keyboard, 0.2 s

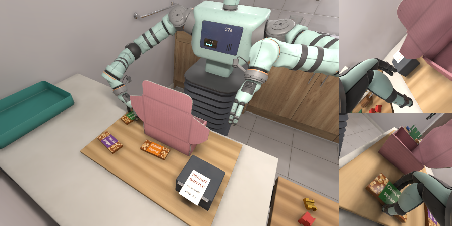R -163 575 622, 0 100 0, 70 0 -71, 45, tips 13 11 104, 18 68 105, 4 69 105. L 224 390 432, 0 100 0, 53 0 85, 69, tips 13 1 105, 18 -80 105, 4 -80 105. Base. Camera 600, 1 67 74, 100 -2 0

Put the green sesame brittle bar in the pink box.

R> r1 x15 thumb 0 1 0 index 0 -2 0 middle 0 -1 0
